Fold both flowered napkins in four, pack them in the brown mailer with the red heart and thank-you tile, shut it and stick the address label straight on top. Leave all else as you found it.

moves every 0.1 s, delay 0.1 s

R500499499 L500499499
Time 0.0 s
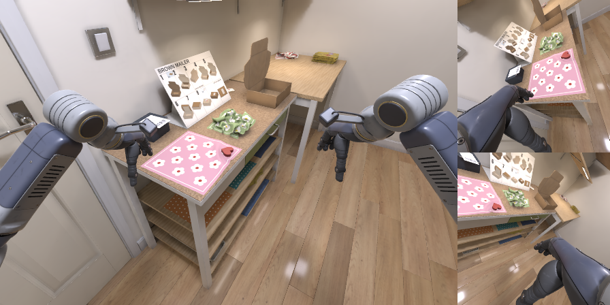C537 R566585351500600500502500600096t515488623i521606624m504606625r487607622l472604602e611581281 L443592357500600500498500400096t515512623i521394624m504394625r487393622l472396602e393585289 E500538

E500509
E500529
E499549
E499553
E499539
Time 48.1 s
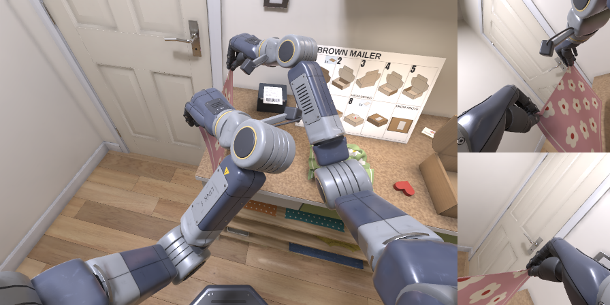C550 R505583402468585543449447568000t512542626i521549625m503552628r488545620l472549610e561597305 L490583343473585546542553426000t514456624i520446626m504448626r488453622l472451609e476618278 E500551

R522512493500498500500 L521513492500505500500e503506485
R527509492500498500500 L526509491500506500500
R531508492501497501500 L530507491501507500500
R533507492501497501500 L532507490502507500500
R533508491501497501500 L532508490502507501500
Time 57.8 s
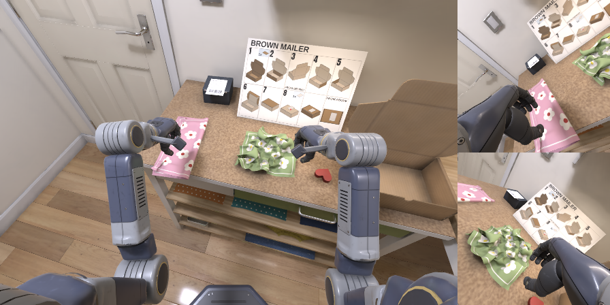C550 R557624350498599517492483598035t515522624i521572626m504572625r488573621l472574609e563630259 L459621357503599516480517403035t515478624i521428625m504428625r487427622l473426609e455628269 E500551

R497515500493503500500 L542514508494503501500
R498515501494503500500 L542517505494503501500
R498516501494503499500 L541521502494503501500
R498516501494503499500 L539524500494502501500
R498515501494503500500 L538526499494502501500
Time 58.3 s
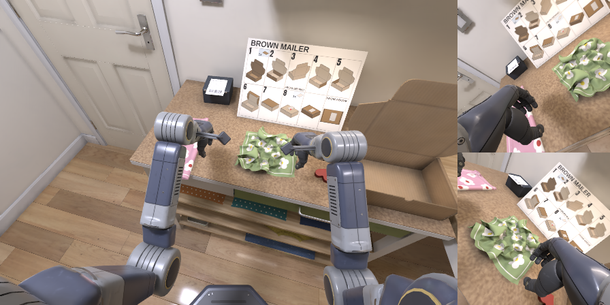C550 R555634350500600503499497600036t515521624i521572626m504572625r488573621l472574609e563629261 L486631360500600503475503403036t515478624i521428625m504428625r487427622l472426609e460625273 E500551

R498514501494503499500 L535525498494503501500
R499509501 L521515498
L506504498
hold
hold
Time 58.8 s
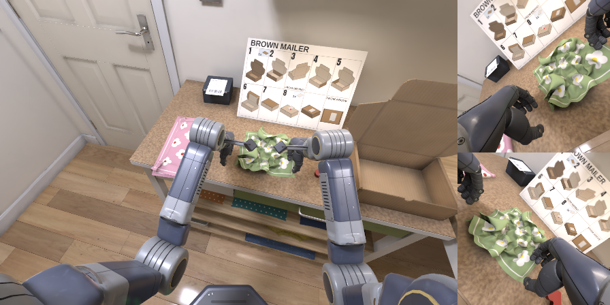C550 R555640350500600495503505600036t515521624i521572626m504572625r488573621l472574609e563629262 L500641359498600495472494404036t515478624i521428625m504428625r487427622l473426609e464624274 E500551

hold
hold
R499511497 L503510496
R499522495 L508518493
R499518496 L513515492
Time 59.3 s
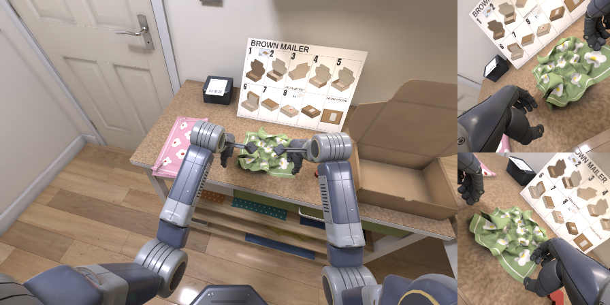C550 R555644350500600495502505600036t515521624i521572626m504572625r488573621l472574609e562629261 L501644358498600495472495404036t515478624i521428625m504428625r487427622l473426609e463625273 E500551

R499509498 L517508495
R500506499 L514506497
R500506500 L508505499
L504503499
R499501497i500501500 L500501498
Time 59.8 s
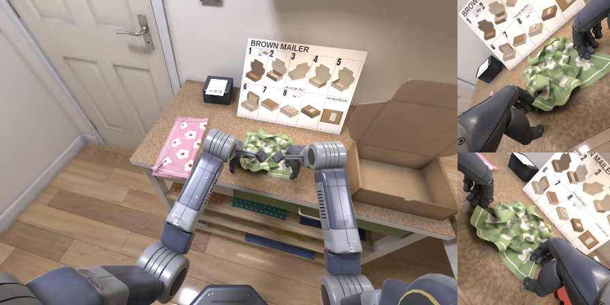C550 R555648350500600495502505600035t515521624i521571625m504572625r488573621l472574609e561631257 L507648357498600495472495404035t515478624i521429625m504428625r487427622l473426609e464625272 E500551

R499501494 L492501496i500499501
R499501490 L484501494i500499501
R498501487 L479502493
R498501487 L478502492
R498501487i500497500 L478502492i499501500
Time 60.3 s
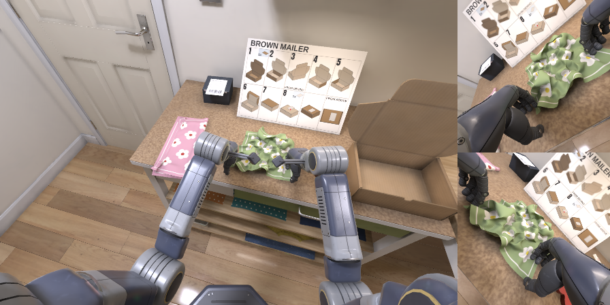C550 R554648347500600496503504600037t515521624i521574626m504572625r488573621l472574609e559631254 L502648355499600496471496404037t515479624i522427626m504428625r487427622l473426609e462627269 E500551

R498501487 L479502493
R498501487i500497499 L479502493
R498501487i500497499 L478502493i499502499
R499501487i500497499 L478502492
R499501488 L480502493
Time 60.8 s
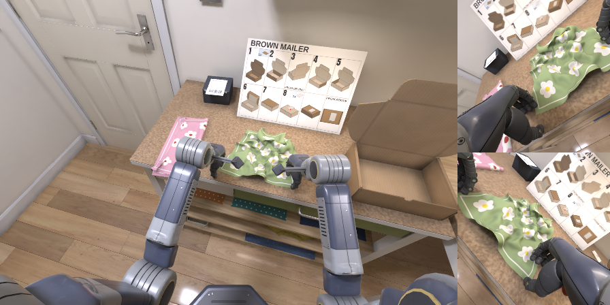C550 R553649340500600496503504600036t515521624i521572625m504573625r488573621l472574609e557632248 L491648352499600496471496404036t515479624i521427625m504428625r487427622l473426609e458629265 E500551

Ri500500501 L487501495i500501500
R499501497i500501501
hold
Ri500502500
hold
R500500499 L499500499
R499494498 L501494500i500501501
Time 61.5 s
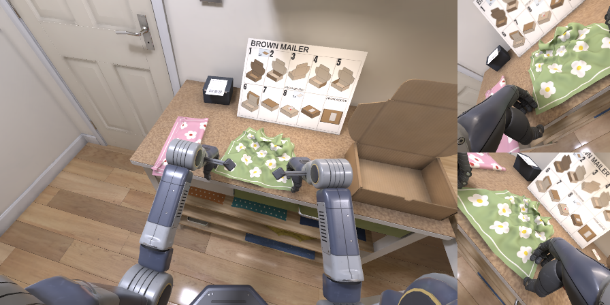C550 R553649338500600495503505600036t515521624i521571625m504572625r488573621l472574609e556633246 L487648351499600495472495404036t515479624i521428625m504428625r487427622l473426609e456630263 E500551

R498488498 L505488502
R497492497 L513487504
R496500495 L517491505i500499499
R497507495 L514500504
R499509498 L509508503i500499500
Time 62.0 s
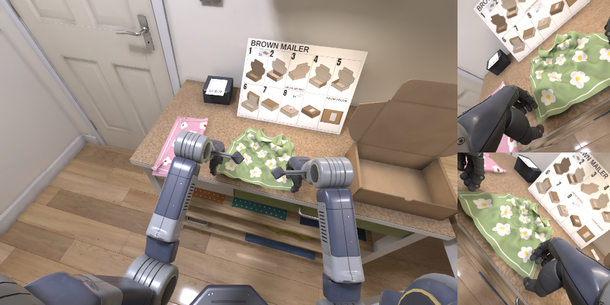C550 R552647336500600495503505600036t515521624i521573625m504572625r488573621l472574609e556633246 L492644352498600495471495404036t515479624i521428625m504428625r487427622l473426609e459628267 E500551

R500506499 L504511501
R499502497 L500510498
R497501488 L496507489
R495501479i500499500 L493502479
R494501474 L491502473
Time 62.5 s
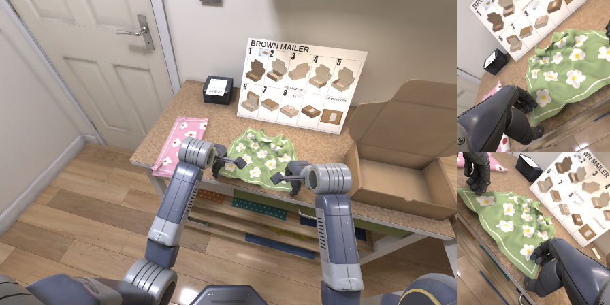C550 R551648333500600496503504600037t515521624i521575625m504572625r488573621l472574609e554633242 L493648351499600496472496404037t515479624i521425626m504428625r487427622l472426609e458629265 E500551

R494502474501500500500i500497500 L492503474501500500500i500503499
R495504481510500501500i501497500 L494506481510500497500i500504499
R498507489520500501500i501496500 L496508489519500495500
R498508492525499500500 L497509491523500494500i500504499
R498508493526499499500t500501500i500498500r500497500l500498500 L497509493525500493500t500499500i500503500m500500501r500501500l500501500
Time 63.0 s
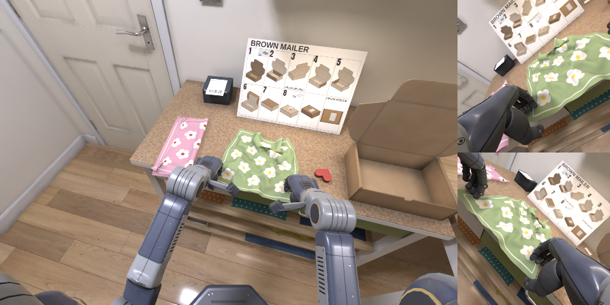C550 R549650325500599517502483599036t515521624i521572626m504573625r488573621l472574609e544630221 L490650343505599516472517405037t515479624i521428625m504426625r487427622l472426609e449633248 E500551

R498509495526500500500t501506499i499498499m500499500r500494500l500494500 L497509495525499493500t500495500i500501500m500502500r500505500l500504500
R500508497525501500500t500501500i499500500m500498500r500499500l500499500 L498508497523500494500t500499500m500501500r500501500l500501500
R502505497516501500500 L501506497515501496500t501494499i500502500m500502499r500504500l500504500
Lt500501500i500500501m500503499r500498500l500499500e501498490
Rt500499500 Lm500503500e508500495
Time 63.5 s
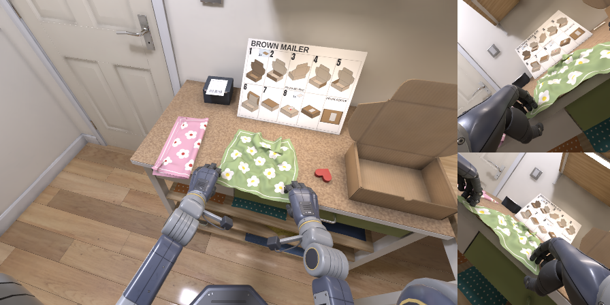C550 R549652325501585553502447585033t515523624i521571625m504572625r488571621l472573609e542619199 L491652343515585551476553419032t515475624i521429625m504427625r487431622l472429609e438631228 E500551

Rm500498500 Lr500498500
Le508500497
Lt500501500e511499496
hold
Li501500499m500502500e509500497
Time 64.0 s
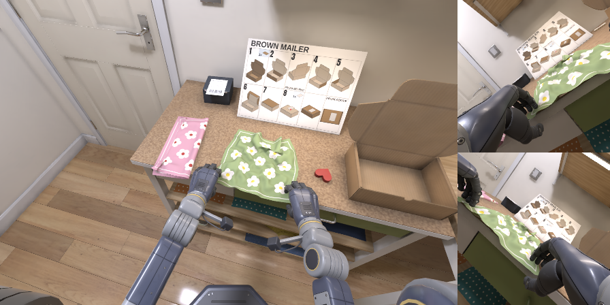C550 R549652325501585553502447585034t515523624i521571626m504571625r488572621l472573609e542619199 L491652342515585551476553419033t515477624i521430626m504428625r487429622l472427609e442630226 E500551

Li501499499e512500496
R500502500501500500500t500502500i500498500m500497500r500498500l500499500 L500502500500500500500t500499500i500501500m500503500r500501500l500501500
R499504500509500500500t500504499i500497499m500498499r500494500l500495500 L499504500509500498500t500496500i500503500m500501500r500506500l500506500e510496488
R500507499519500500500t500501500i500498500m500498500r500499500l500499500 L499507499518500495500t500499500i499501500m500502500r500501500l500501500
R501509498524500500500t500504500i500497500m500499500r500495500l500495500 L500509498523500494500t500496500i500502500m500502500r500505500l500504500
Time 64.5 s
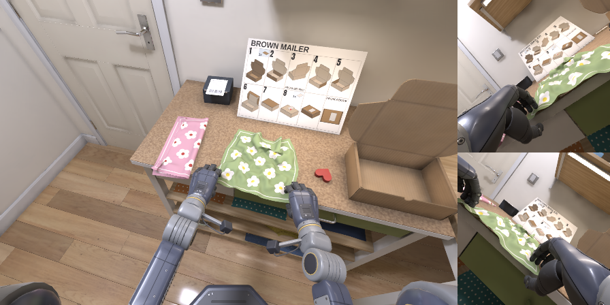C550 R549653325502579561502439579030t515525624i521569625m504570625r488568621l472570609e545618198 L491653343518579559478561424030t515475624i521431625m504430625r487432622l472430610e447630222 E500551

R501508499525500500500t500499500i500499500r500499500l500499500 L501509499525500493500t500499500i500503500r500501500l500500499
R500505499517500500500t500501500m500499500r500496500l500496500 L500506499517500495500t500498500i500502500m500501500r500504500l500503500
R499501499507500500500t500506499i500495499m500497500 L499502498i500502500m500502500r500502500
R498498499m500497499 L499499498501500500500t500499500m500501500r500503500l500503500
R498497498r500499500 L499498498t501493499i500505499m500503499r500502499
